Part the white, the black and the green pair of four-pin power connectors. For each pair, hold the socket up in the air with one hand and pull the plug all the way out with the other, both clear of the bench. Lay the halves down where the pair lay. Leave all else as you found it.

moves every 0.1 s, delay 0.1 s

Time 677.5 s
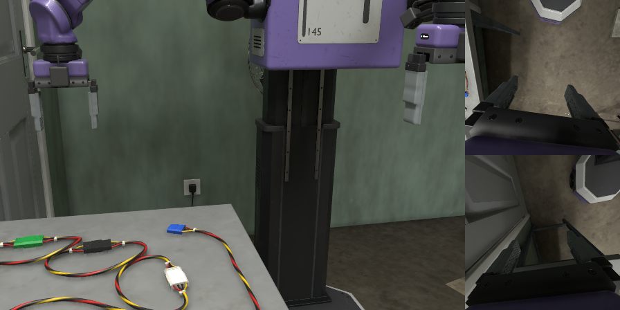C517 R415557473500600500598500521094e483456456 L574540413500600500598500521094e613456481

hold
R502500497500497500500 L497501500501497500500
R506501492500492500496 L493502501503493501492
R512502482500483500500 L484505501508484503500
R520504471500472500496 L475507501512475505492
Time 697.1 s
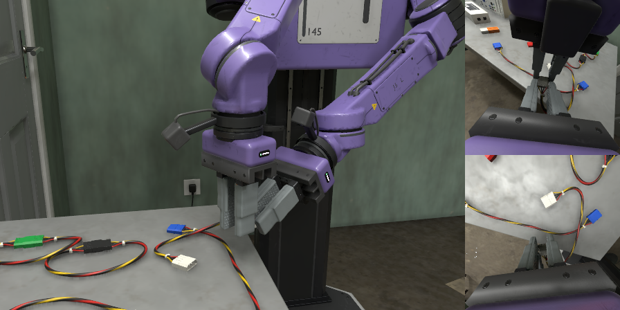C517 R499573393500600500434500575020e526471457 L504573398435550443434499575022e596505477

hold
hold
L501498501
L502495502
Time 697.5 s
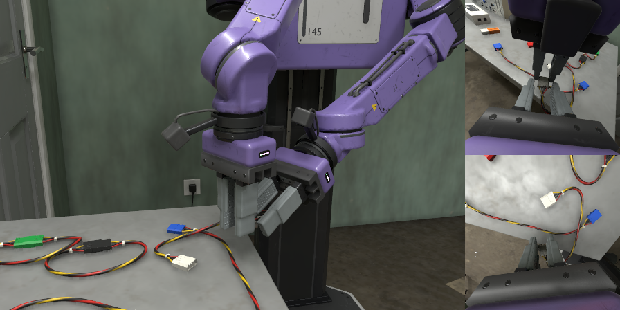C517 R499573393500600500434500575020e526471457 L504574398435550443434500575034e596506477

R499498499 L505490504
R497497497 L508483507
R492494492500503500500 L511479510
R487492487500508500500 L512475511
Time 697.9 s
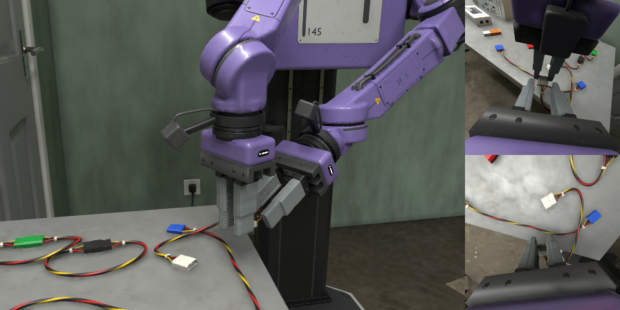C517 R499573393500600500434500575020e526471457 L506570399435550443434500575034e599503475

R482491479500518500500 L511477510
R479491473499528500500 L508482508
R477492468499538500500 L505489505
R476494466499545500500
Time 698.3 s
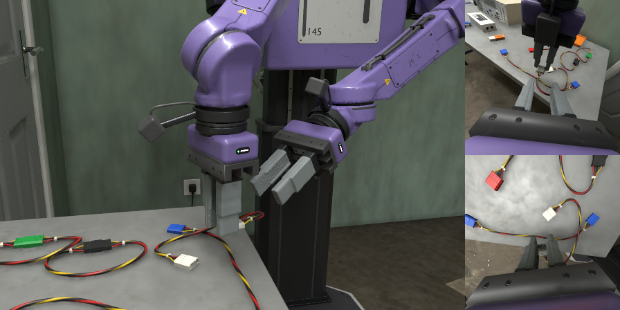C517 R492570385500600500457500590020e520476453 L509563402435550443434500575034e607494473

R476499465500548500500
R477506466500546500500 L501499500
R480516471500538500500
R483526476499529500500
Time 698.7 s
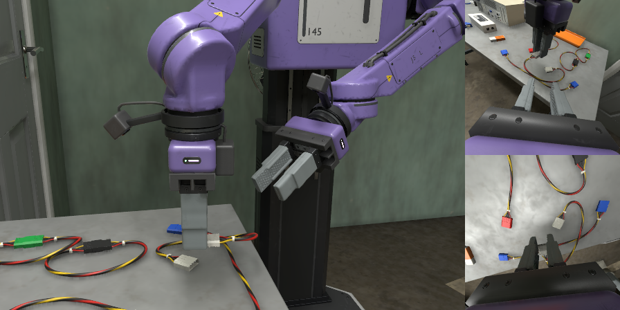C517 R485570375500600501501499600020e513484449 L509562403435550443434500575034e607493473

R488531483499519500500
R493531490499511500500
R497525495499505500500
R499517498
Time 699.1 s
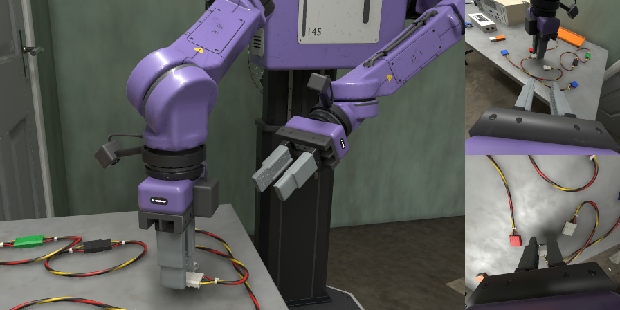C517 R481579370500600501523499597020e500498447 L509562402435550443434500575034e607493473

R500509499
hold
R500502500500500500510
R500501500500500500509
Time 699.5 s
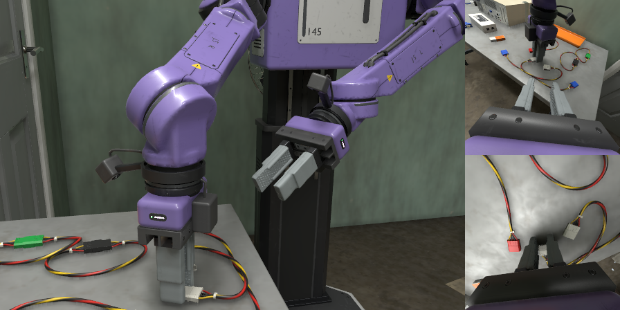C517 R481583369500600500524500597020e497502448 L510562402435550443434500575034e607493473

hold
hold
hold
hold
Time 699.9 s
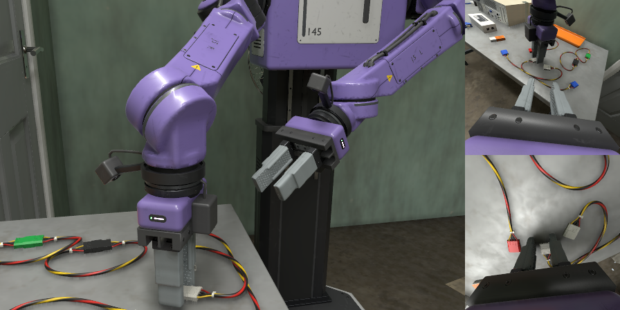C517 R481583369500600500524500597029e497503448 L509562402435550443434500575034e607493473

hold
R500495500 L498499503500501500500
R498489501500499500500 L496497507500503500500
R493481505500497500500 L492494514500506500500
R485475512500493500507 L490492520500509500506
R472473522500487500500 L486489526500511500500
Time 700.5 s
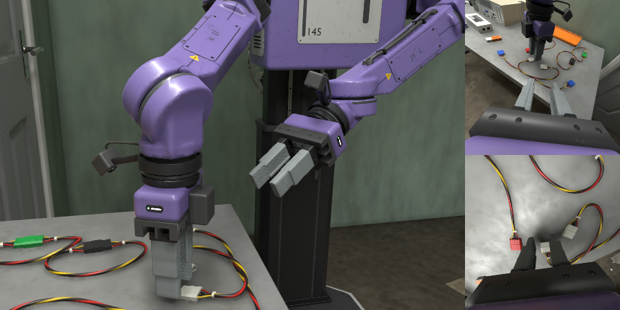C517 R480580370500600500522500598029e499500447 L508561405433550445437500578036e607493473

R459474532500481500508e514452501 L483488531500513500500
R445480542500476500500e502451502 L481486533500514500500
R438486549501472500508 L481486534500515500500
R437491551501471500500 L483487532500514500500
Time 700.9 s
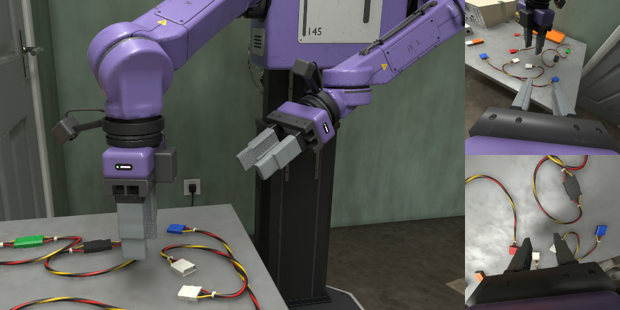C517 R467572380500600499502501600052e504486448 L503557415426550455449500586040e609490473

R443494546501473501500 L485489528500513500500
R456495536501479501500 L489491521500510500500
R469497525501486501500 L492494515500507500500
R482498514500492500500
